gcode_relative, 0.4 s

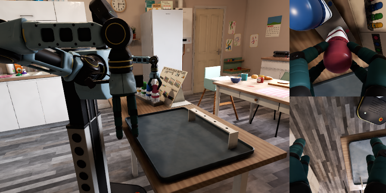R 291 -449 294, 0 0 -100, -34 94 0, 112, tips 19 -66 131, 19 66 131, -19 66 131, -19 -66 131. L 244 499 141, 0 0 -100, 100 8 0, 30, tips 19 23 130, 19 -23 131, -19 -24 131, -19 24 130. Base. Camera 430 -863 492, -19 94 -29, 98 18 -5

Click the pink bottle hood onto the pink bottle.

T2 G91 G1 X0.5 Y-0.1 Z-4.2 A0.0 B0.0 C0.0 S15.4
